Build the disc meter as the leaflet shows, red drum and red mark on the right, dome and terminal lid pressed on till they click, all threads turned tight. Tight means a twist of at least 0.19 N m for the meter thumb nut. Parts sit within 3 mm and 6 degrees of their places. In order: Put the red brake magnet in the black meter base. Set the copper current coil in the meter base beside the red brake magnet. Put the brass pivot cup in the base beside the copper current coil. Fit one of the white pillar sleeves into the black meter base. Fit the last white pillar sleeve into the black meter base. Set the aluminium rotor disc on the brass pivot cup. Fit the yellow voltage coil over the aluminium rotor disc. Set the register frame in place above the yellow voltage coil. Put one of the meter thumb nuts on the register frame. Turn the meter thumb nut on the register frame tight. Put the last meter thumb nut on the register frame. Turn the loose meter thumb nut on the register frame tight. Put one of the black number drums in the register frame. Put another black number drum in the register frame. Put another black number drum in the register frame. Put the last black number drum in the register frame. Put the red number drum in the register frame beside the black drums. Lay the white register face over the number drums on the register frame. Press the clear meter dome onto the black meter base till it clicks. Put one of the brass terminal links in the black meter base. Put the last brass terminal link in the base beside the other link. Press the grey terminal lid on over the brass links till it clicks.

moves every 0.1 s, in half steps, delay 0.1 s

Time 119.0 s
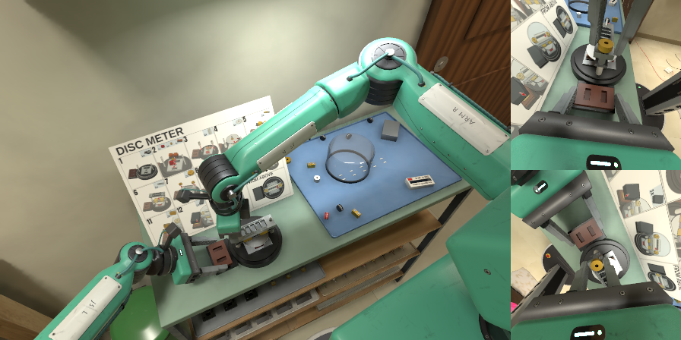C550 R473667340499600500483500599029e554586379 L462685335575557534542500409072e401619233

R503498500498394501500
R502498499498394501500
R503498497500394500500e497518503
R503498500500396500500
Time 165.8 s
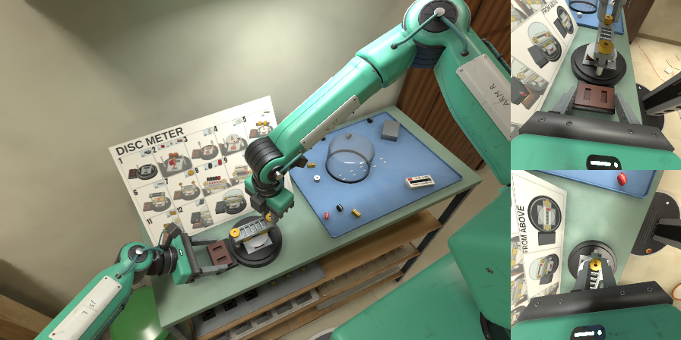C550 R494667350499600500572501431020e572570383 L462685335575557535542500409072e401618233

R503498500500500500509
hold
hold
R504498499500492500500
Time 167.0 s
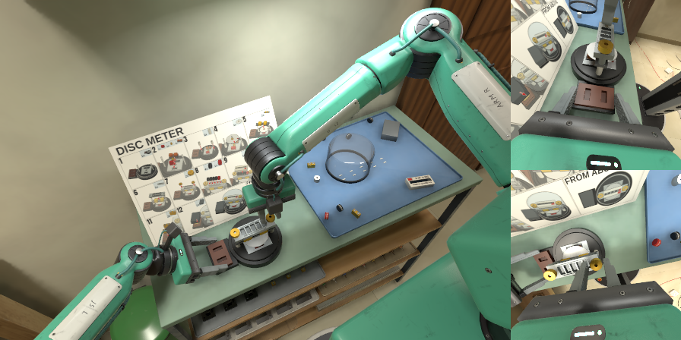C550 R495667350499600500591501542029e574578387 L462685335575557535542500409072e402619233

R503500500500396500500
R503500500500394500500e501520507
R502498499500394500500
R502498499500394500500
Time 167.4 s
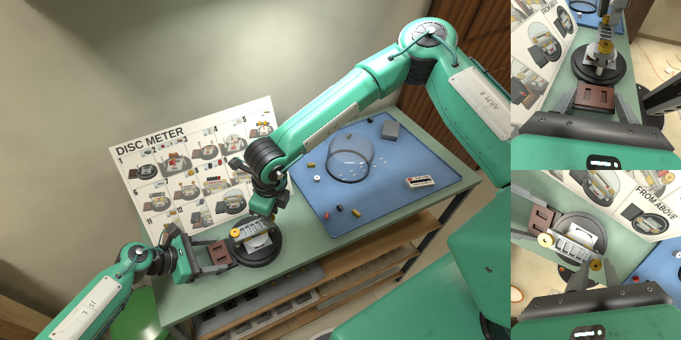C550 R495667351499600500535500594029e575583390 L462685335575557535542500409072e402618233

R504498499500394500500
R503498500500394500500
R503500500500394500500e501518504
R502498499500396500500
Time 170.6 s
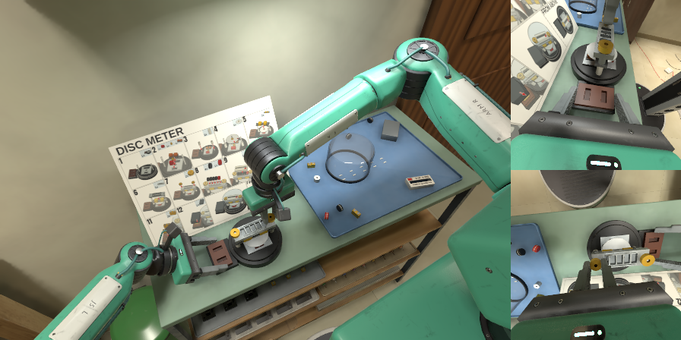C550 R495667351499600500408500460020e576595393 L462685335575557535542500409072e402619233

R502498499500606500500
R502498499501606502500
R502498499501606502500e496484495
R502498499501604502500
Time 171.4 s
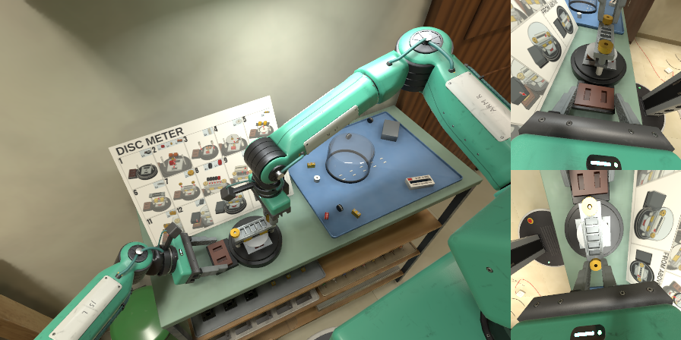C550 R495667350500600500460500592020e575588391 L462685335575557535542500409072e401618233

R502498499501606502500e493482492
R502498499501606502500
R502498499501606502500
R502498499501604502500
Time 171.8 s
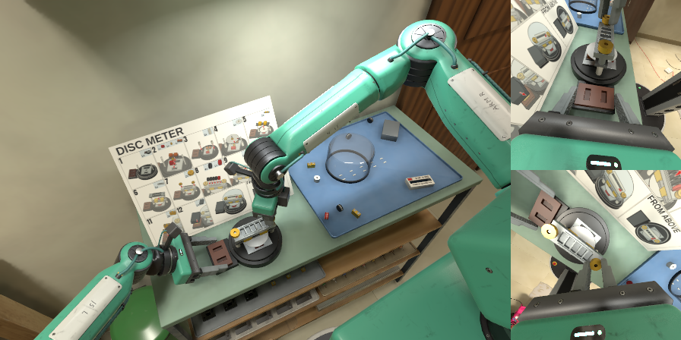C550 R495667350499600500537500593020e575584390 L462685335575557535542500409072e401619233

R502498499501604502500e494476490
R502498499501606502500
R503498500500606500500
R503498500500606500500
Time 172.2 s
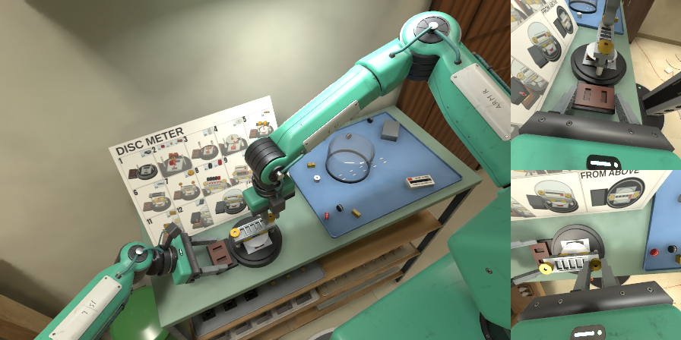C550 R495667350499600500592501540020e574580388 L462685335575557535542500409072e401619233

R503498500500604500500
R503498500500606500500e490472485
R503498500500606500500
R503498500500598500500
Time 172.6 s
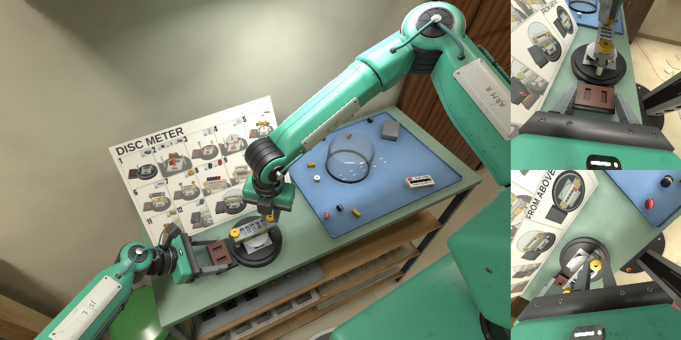C550 R495667350499600500593501464020e573575386 L462685335575557535542500409072e401619233

R503498500502562499500
R503498500502524499500
hold
hold
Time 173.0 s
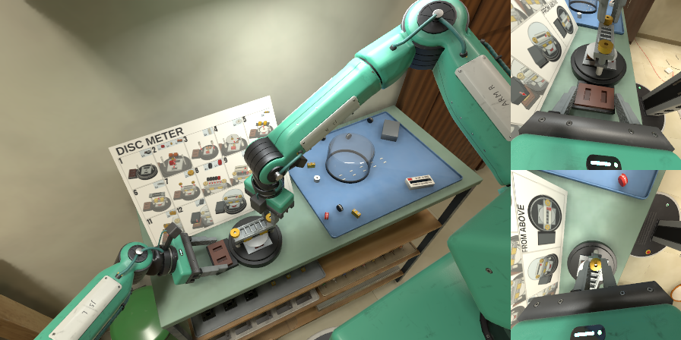C550 R495667350499600500573501432020e572571384 L462685335575557535542500409072e402618233

hold
hold
R503498500500500500510
R503498500500500500509
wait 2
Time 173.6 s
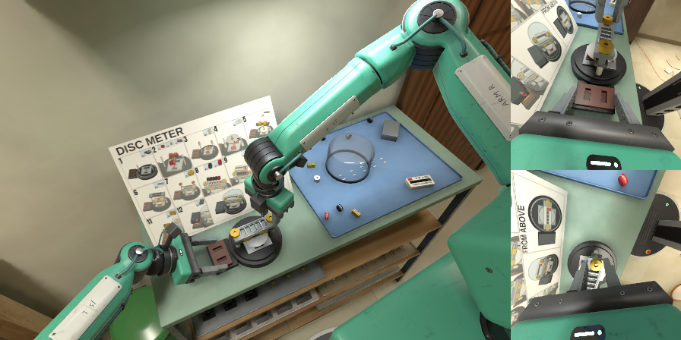C550 R495667351499600500573501432029e572571384 L462685335575557535542500409072e402618233

R503498497500476500500
R502498499500434500500
R503498500500404500500
R503500500500396500500
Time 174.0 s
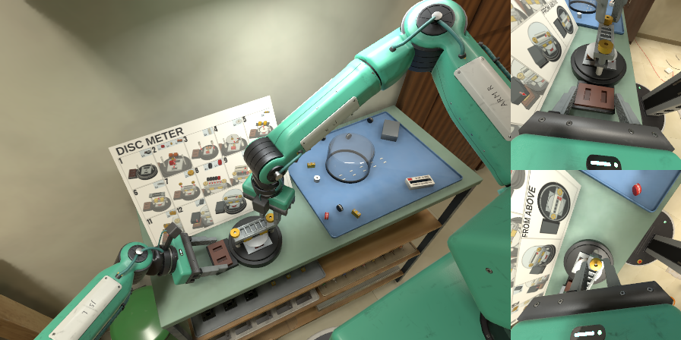C550 R494667350500600500591501458029e572572385 L462685335575557535542500409072e402618233

R503500497500394500500
R503500497500394500500
R503498500498394501500e505522509
R503498500500394500500
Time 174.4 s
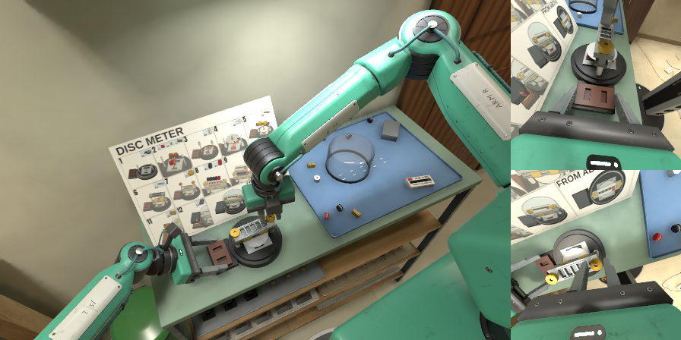C550 R495667350500600500594500534029e574579388 L462685335575557535542500409072e402618233

R502498499500394500500
R502498499500394500500
R503498500498394501500
R504498499500394500500
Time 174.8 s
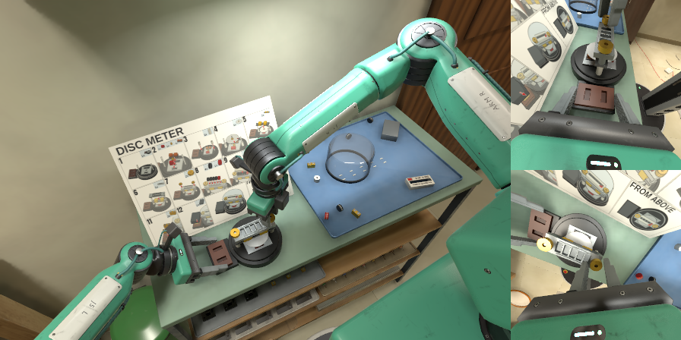C550 R494667350499600500542500591029e575583390 L462685335575557535542500409072e401619233

R504500499500396500500e498516504
R502498499500394500500
R503498500500394500500
R503500500500394500500
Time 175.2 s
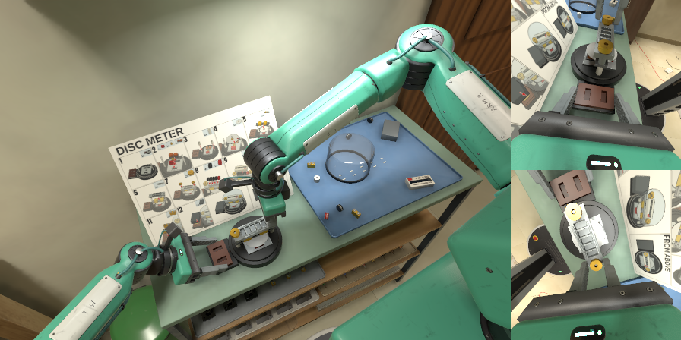C550 R495667350500600500466499594029e575587391 L462685335575557535542500409072e401618233

R502498499498394501500
R502500499500394500500e500514503
R502498499500394500500
R502498499500394500500
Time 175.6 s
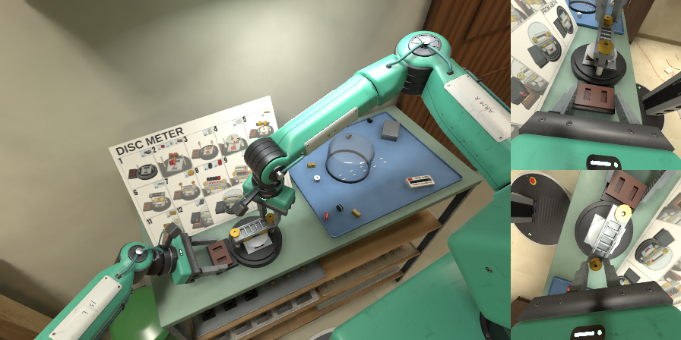C550 R495667351499600501410499543029e576591392 L462685335575557535542500409072e402619233

R503498500500394500500
R504500499500394500500
R503498497500396500500e498510501
R503498500500394500500
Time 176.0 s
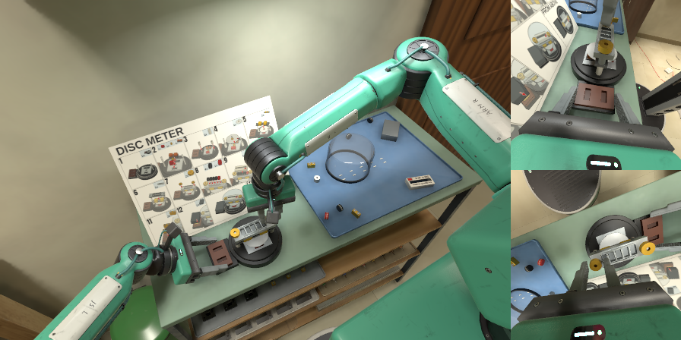C550 R495667350499600500406499466029e576594393 L462685335575557535542500409072e402619233

R503498500500418500500
R503500500500460500500
hold
hold
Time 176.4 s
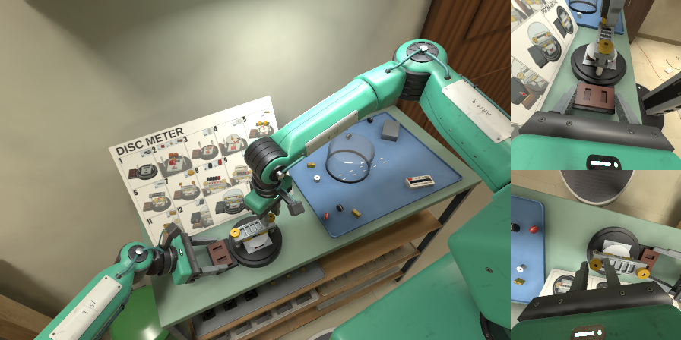C550 R495667351499600500432499427029e577596393 L462685335575557535542500409072e402618233

R503498497500500500471
hold
R503498500
hold
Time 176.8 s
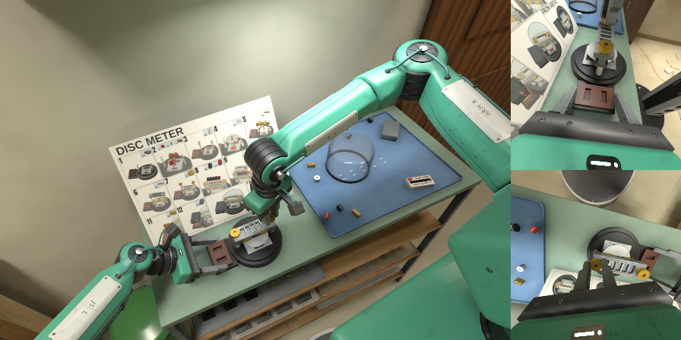C550 R495667350499600500432500427020e577596393 L462685335575557535542500409072e401618233

R502498499500524500500
R502498499500564500500
R502498499500592500500e497488497
R502498499501602502500
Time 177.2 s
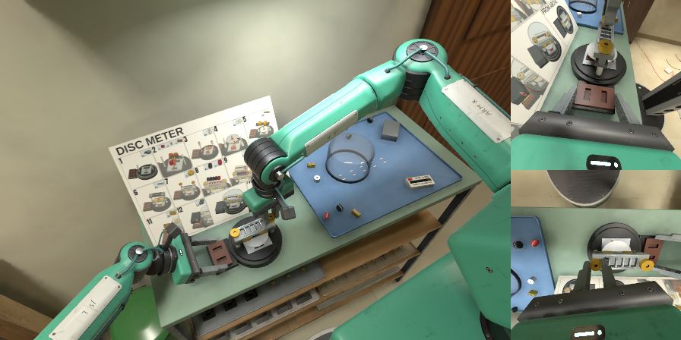C550 R495667350499600500413500451020e576595393 L462685335575557535542500409072e401618233

R502498499501604502500
R502498499500604500500
R502498499500604500500e497486497
R502498499501604502500
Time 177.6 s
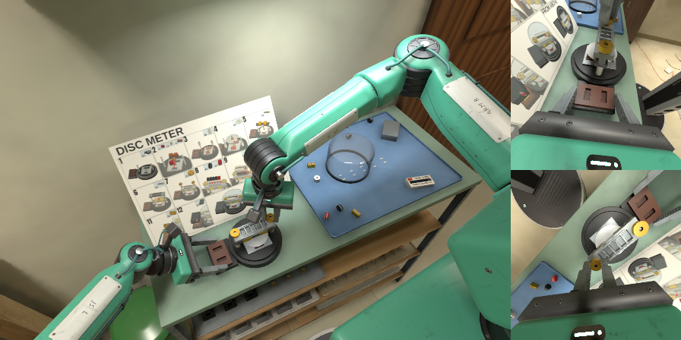C550 R495667350500600500403500525020e576593392 L462685335575557535542500409072e402619233

R502498499501604502500
R502498499501604502500
R502498499501604502500e495484494
R502498499501604502500
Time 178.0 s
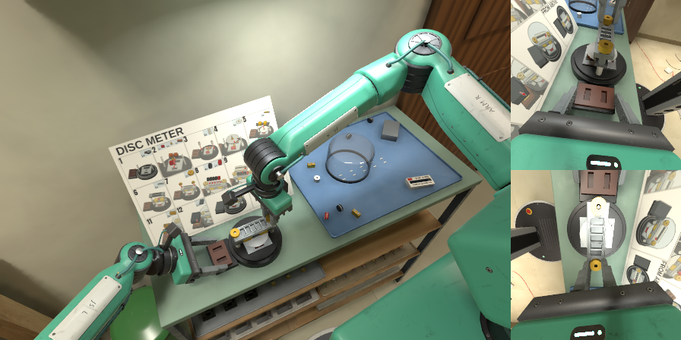C550 R495667350500600500448500586020e575590392 L462685335575557535542500409072e401618233

R502498499501604502500
R503498500501604502500
R503498500501604502500e496480493
R503498500501604502500
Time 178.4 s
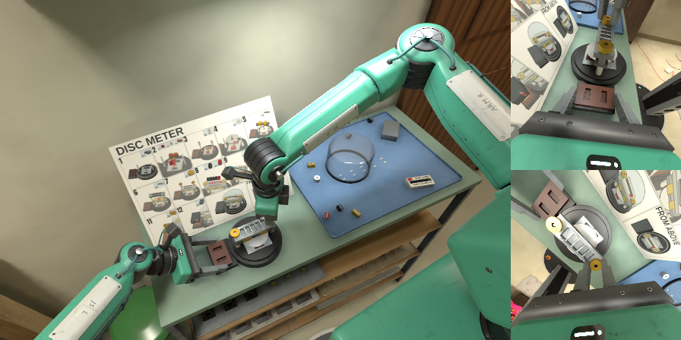C550 R495667350500600500523500597020e575586391 L462685335575557535542500409072e402619233

R502498499501604502500
R503498500501604502500
R503498500500604500500e494476490
R503498500500604500500
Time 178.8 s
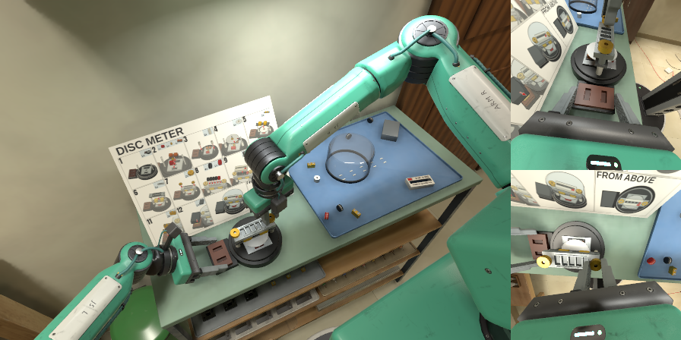C550 R495667350499600500584501555020e575582389 L462685335575557535542500409072e401619233

R503498500500606500500
R503498500500606500500
R503498500500606500500
R502498499502606499500
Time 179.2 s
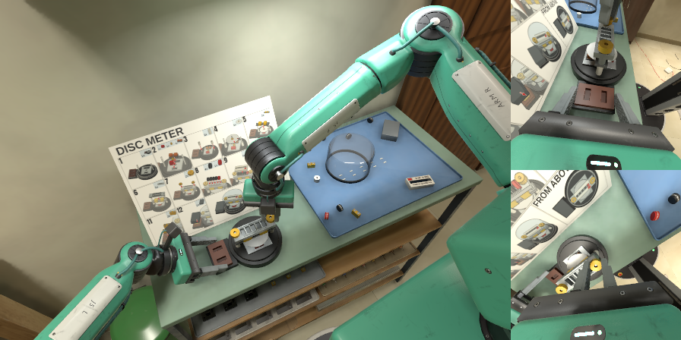C550 R495667351499600500598501482022e574577387 L462685336575557534542500409072e401619233

R502498499500584500500
R502498499500542500500
hold
hold
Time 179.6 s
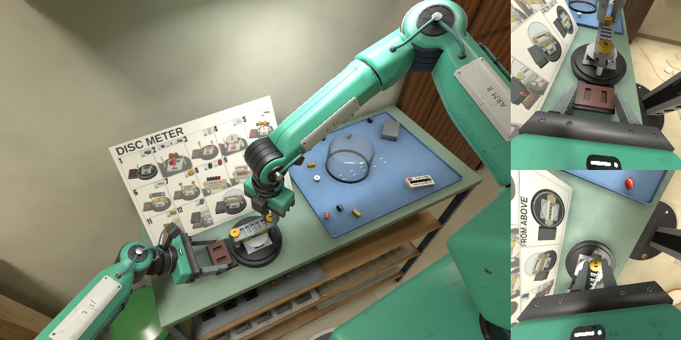C550 R495668350500600500579500438021e572573385 L462685335575557535542500409072e402619233

R503498500501500502510 L503498500500498500516
R503498500501500502507
hold
L502498499
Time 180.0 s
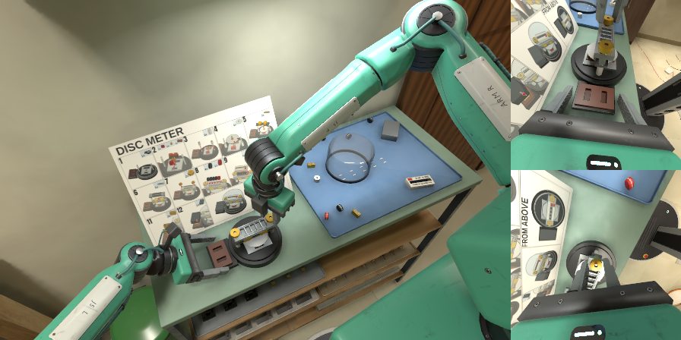C550 R495667351499600501579501438028e572572385 L462685336574557535542500409088e401619233

R503494497 L502496499
R503478497 L503482497
R506462500500496500504 L503468497
R513458502500484500500 L500460497
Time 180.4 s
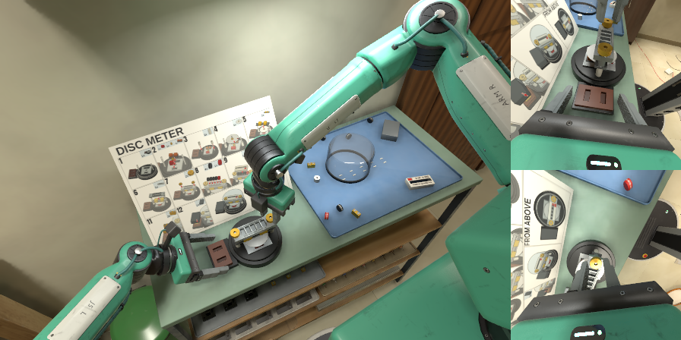C550 R495665350499600500579501439029e573572384 L462683335574557535543500410088e402618232

R521466506500472500500 L495456494
R523482509499466498500 L484448488
R525496507499464498500 L473440481e502474469
R525504507500464500500 L466436476e504474465
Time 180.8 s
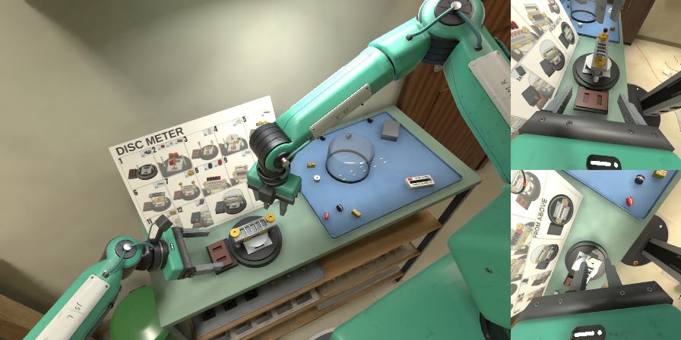C550 R498659352500600500590500456032e578570386 L459673334574557535543500410088e402615228

R525508507500464500500 L465434475
R525508507500462500500 L465436475
R525508507500464500500 L466438476500502500500
R528508508500464500500e520510511 L473448481
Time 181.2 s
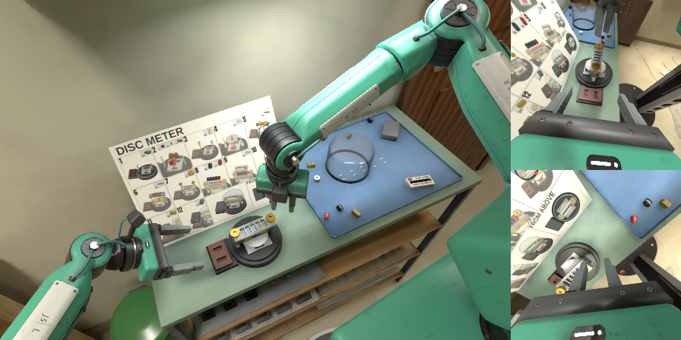C550 R503661354500600500598500482032e583572389 L451660328574557535543500410088e403611219

R526508509500464500500e519508510 L480460486
R525508507500464500500 L491476492
R525508507500464500500
R526508509500464500500
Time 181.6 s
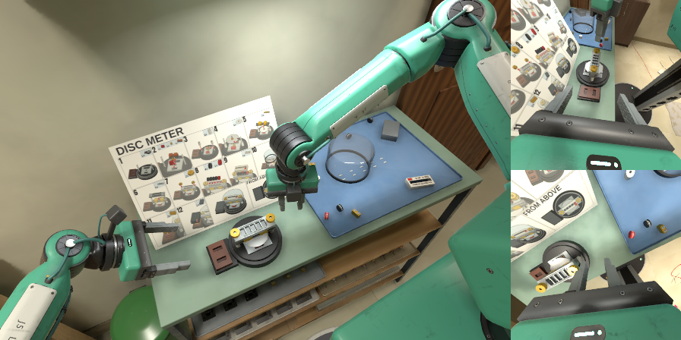C550 R508663355500600500600500510032e588574391 L447653326575557535542500409088e404609215

R526508509500464500500
R527508506500464500500
R525508507500464500500
R525508507500464500500
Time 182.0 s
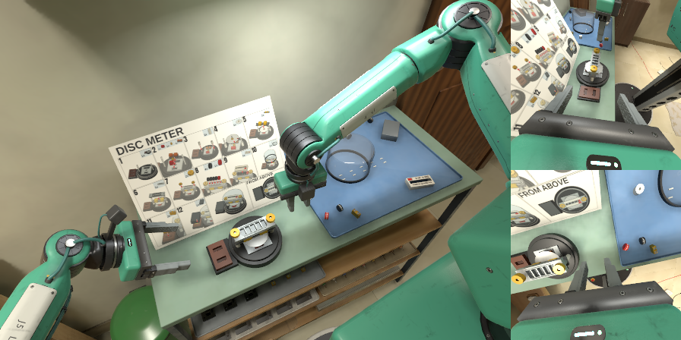C550 R513665357500600500593500536032e593577393 L447653326575557535542500409088e404609215

R525508507500462500500
R525508507500462500500
R527508506500464500500
R526508509500464500500
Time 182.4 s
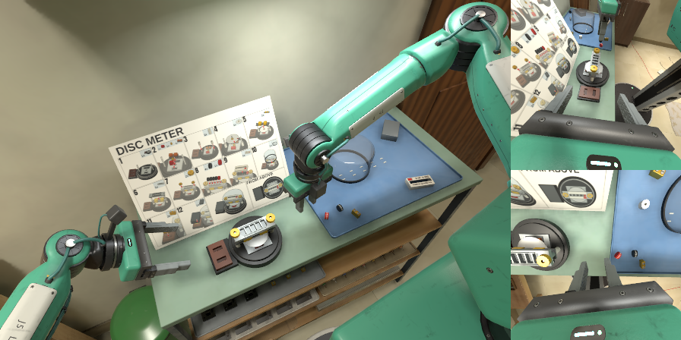C550 R518667359500600500580500560032e598580395 L447653326575557535542500409088e404609215

R526508509500464500500e522506504
R525508507500464500500
R525506507500464500500
R525508507500464500500
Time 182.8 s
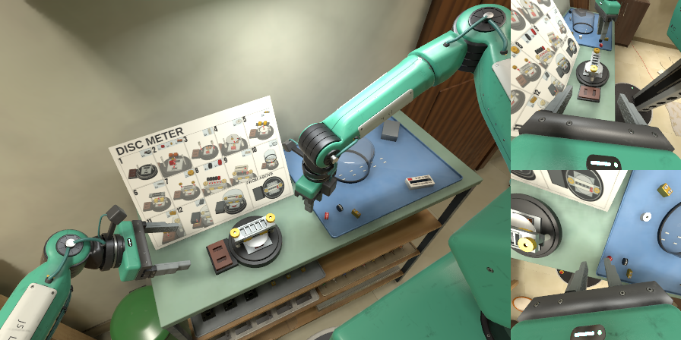C550 R523669361500600500561500580032e603581396 L447653326575557535542500409088e404609215

R525508507500464500500
R527508506500464500500
R526508509500462500500
R526508509500462500500
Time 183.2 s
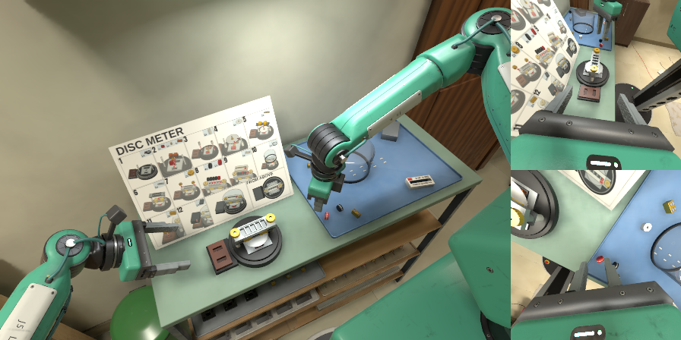C550 R528671363500600501537499593032e608584397 L447653326575557535542500409088e404609215

R525508507500464500500
R525508507500464500500e521504500
R525508507500464500500
R525508507500464500500
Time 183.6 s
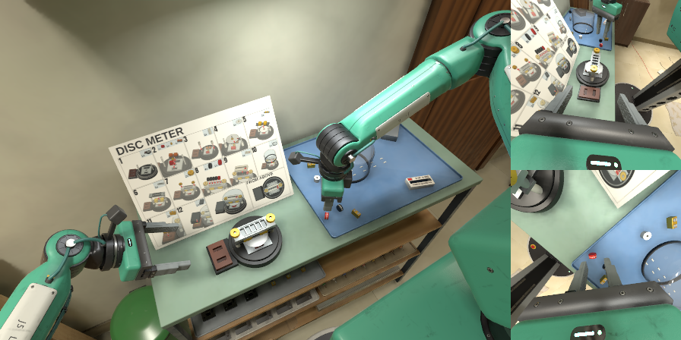C550 R533673365500600501510499600032e614586397 L447653326575557535542500409088e404609215

R527508506500464500500
R526508509498464501500
R526508509498464501500
R525508507500464500500
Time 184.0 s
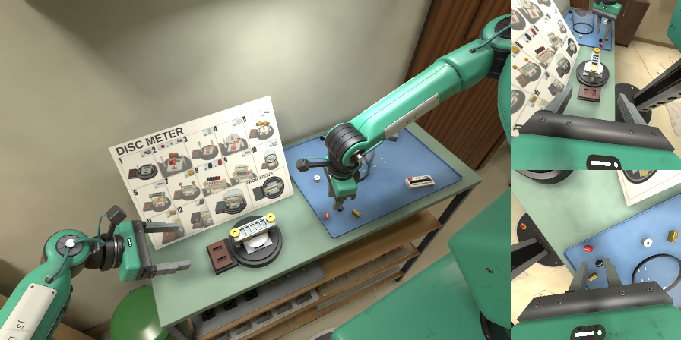C550 R538675367499600500483500598032e620588397 L447653326575557535542500409088e404609215

R524508506500464500500e520502499
R524508506500464500500
R521506506501468502500
R514504504500482500500
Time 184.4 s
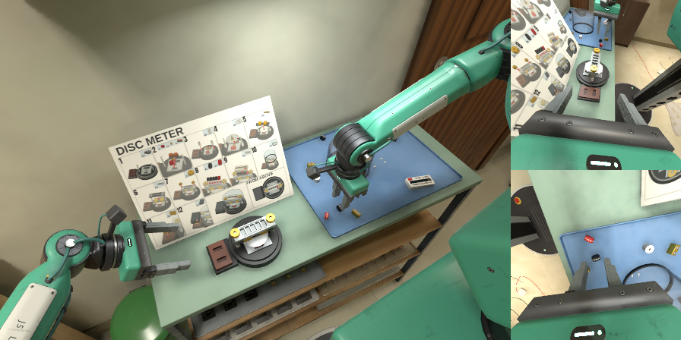C550 R543677369499600500457499590032e625589397 L447653326575557535542500409088e404609215

R507500502500494500500
hold
hold
R502506499
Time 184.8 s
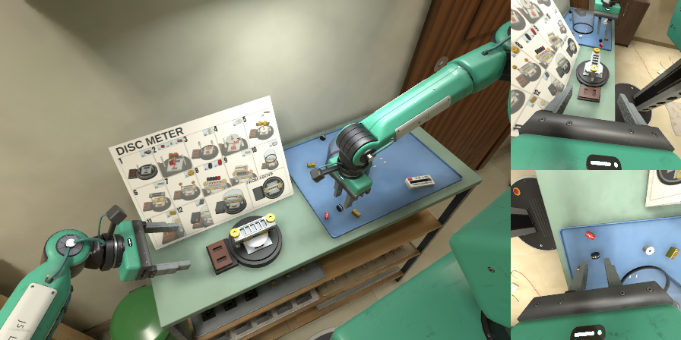C550 R544678369499600501452499588032e627589397 L447653326575557535542500409088e404609215

R502512499
R502514499
R502514499
R503516497
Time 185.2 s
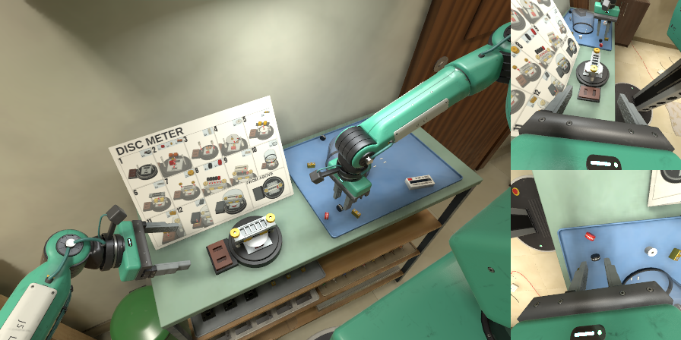C550 R544680369499600501452499588032e627591397 L447653326575557535542500409088e404609215

R504520499
R503522500
R502522499
R502514499
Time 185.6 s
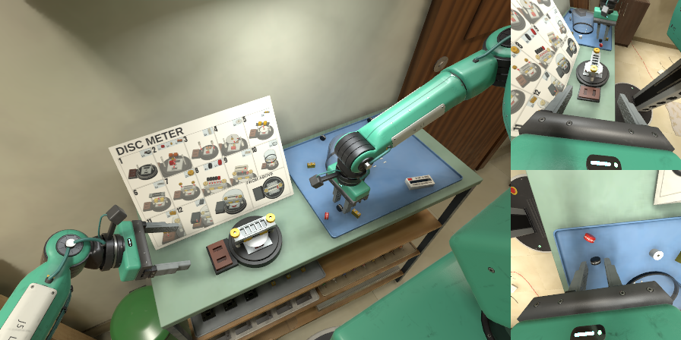C550 R544685369499600501452499588032e626593398 L447653326575557535542500409088e404609215

R502506499
hold
hold
R503498500500500500495
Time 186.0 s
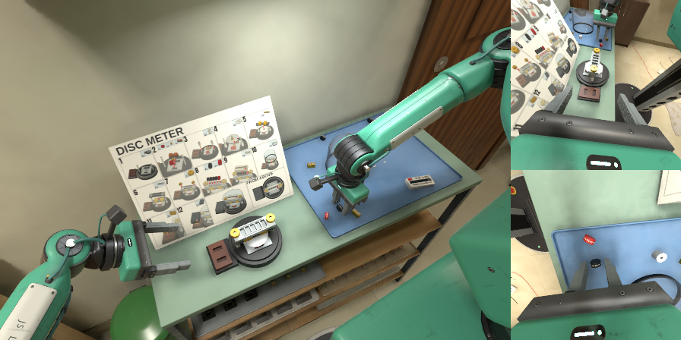C550 R544686369499600501452499588032e625595398 L447653326575557535542500409088e404609215

hold
R502500499500500500495
hold
R502498499500500500495
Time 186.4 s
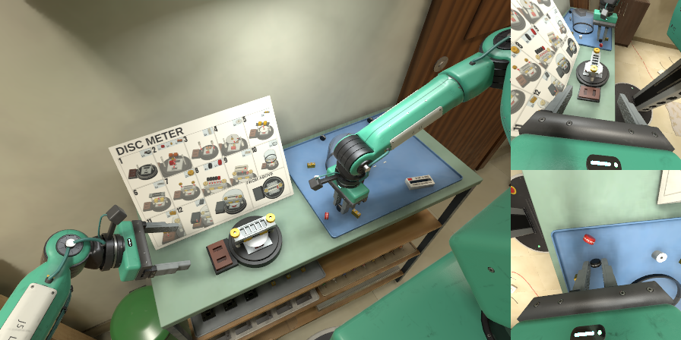C550 R544686369499600501452499588022e625595398 L447653326575557535542500409088e404609215

hold
R503498500500500500495
hold
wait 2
R503482497
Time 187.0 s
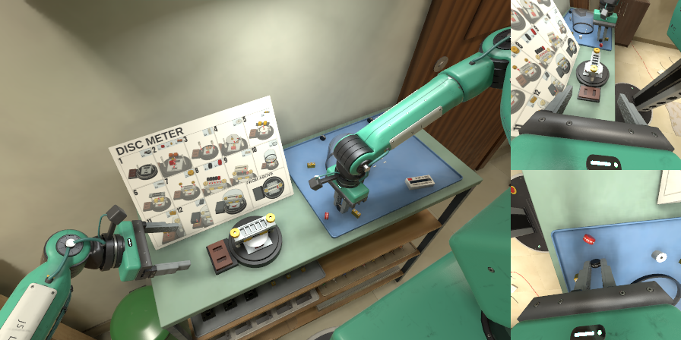C550 R544686369500600501452499588019e625595398 L447653326575557535542500409088e404609215

R500460497e503474495
R486436493e495462494
R471422488e482458494
R446430478500502500500e451462498
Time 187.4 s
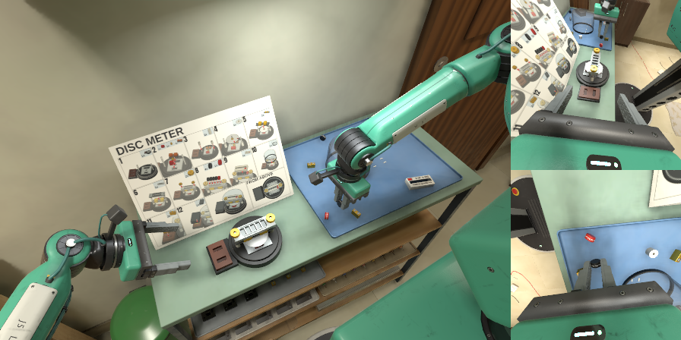C550 R543679368499600501452499588019e625590397 L447653326575557535542500409088e404609215

R426450469500504500500e421470500
R412464465500504500500e404478499
R408470464e400482494
R409472462500502503500e403486489
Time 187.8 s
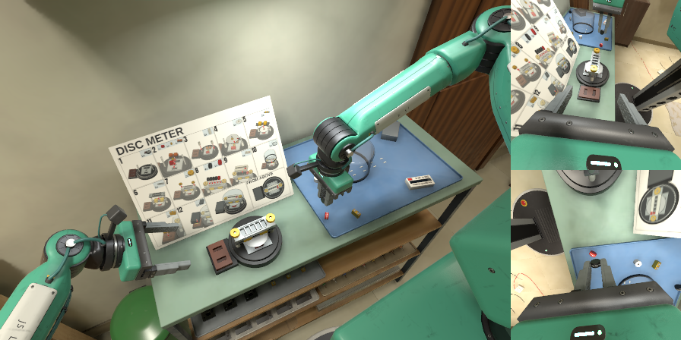C550 R528667363500600500454499589019e610583396 L447653326575557535542500409088e404609215

R412472463500504503500e406488484
R412472463
R409472462500504500500
R409474462500504500500
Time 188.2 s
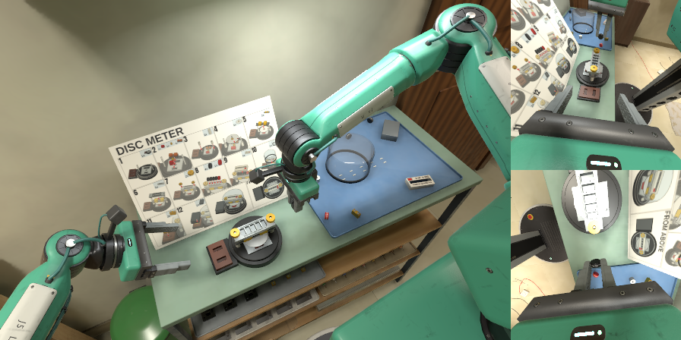C550 R508661355499600500456499590019e589579393 L447653326575557535542500409088e404609215

R410474464
R412478465500502503500
R417488466500504503500e419502462
R439514473
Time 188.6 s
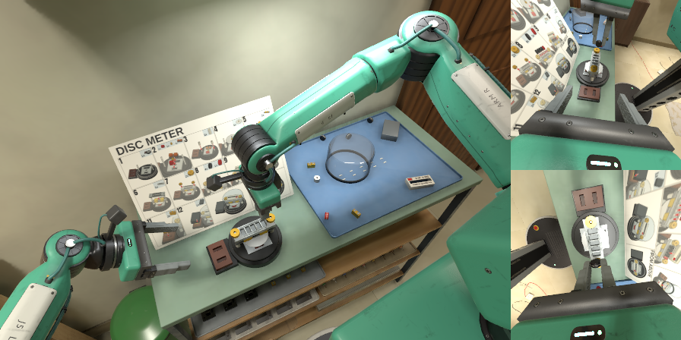C550 R488656347500600500458500591019e570579386 L447653326575557535542500409088e404609215

R461536483
R485544495
R499540498
R503524497
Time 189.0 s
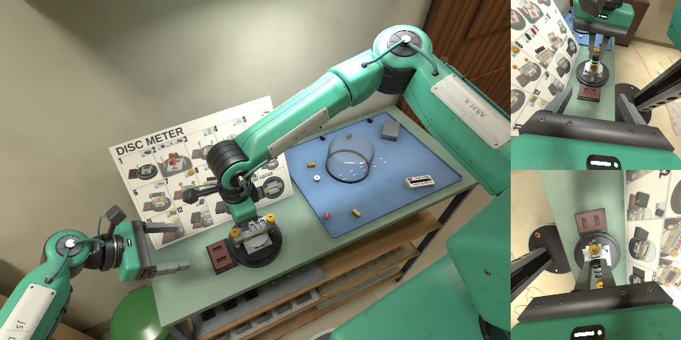C550 R478662343499600500459500591019e560583382 L447653326575557535542500409088e404609215

hold
R502498499
R503498500
hold
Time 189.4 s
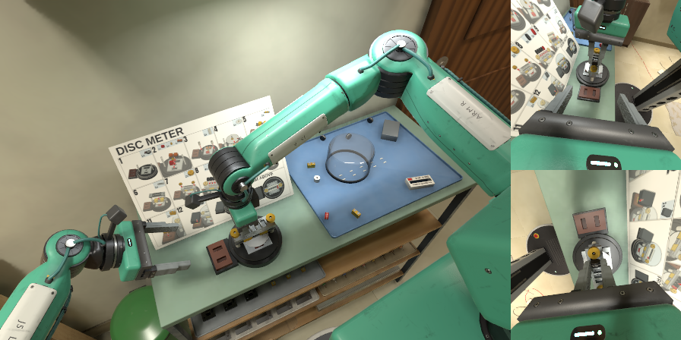C550 R477665343499600500459499591019e559584382 L447653326575557535542500409088e404609215

hold
hold
R504498499
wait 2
R503498500
hold
R503500500
R504504499
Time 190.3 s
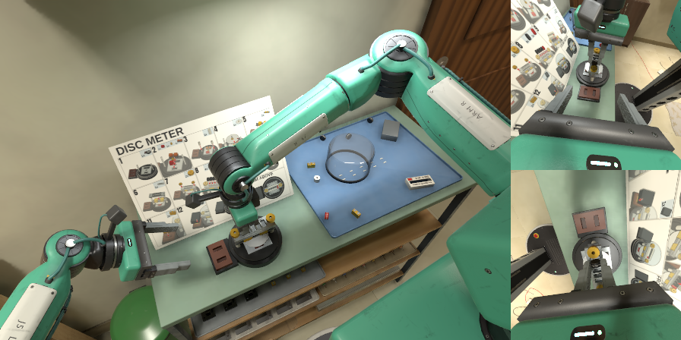C550 R478665343499600500459500591019e560584382 L447653326575557535542500409088e404609215

R503506497
R503506497
R503504500
R503504500
